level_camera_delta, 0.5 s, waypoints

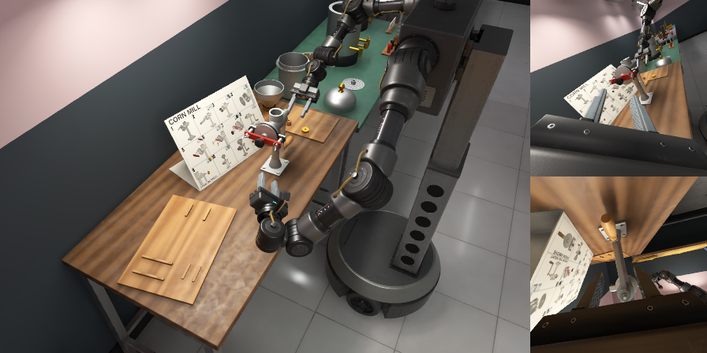R 121 990 1404, -42 47 -78, 88 1 -48, 52. L 4 890 903, -3 0 100, 73 68 2, 42. Base. Camera 1155, 0 69 72, 100 1 0

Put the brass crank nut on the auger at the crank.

R527523540556500470500 L500500500
